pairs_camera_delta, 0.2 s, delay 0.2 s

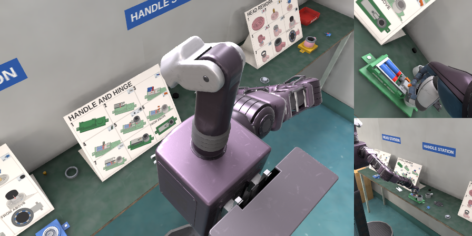R 169 -30 1263, 13 53 84, -67 -58 47, 0, tips 15 32 90, 16 46 92, 5 37 56, -8 35 50, -18 34 45. Base. Camera 1025, 0 -63 -78

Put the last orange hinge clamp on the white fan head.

position x=-1 y=+4 z=+4 rotation rx=+1.1 ry=+4.7 rz=+1.5 thumb thumb_x=+1 thumb_y=+3 thumb_z=-1 index index_x=+1 index_y=-4 index_z=-2 middle middle_x=+0 middle_y=+0 middle_z=+1 ring ring_x=+0 ring_y=+0 ring_z=+0 little little_x=+0 little_y=+0 little_z=+0 | base forward=+0 left=+0 turn_left=+0.0
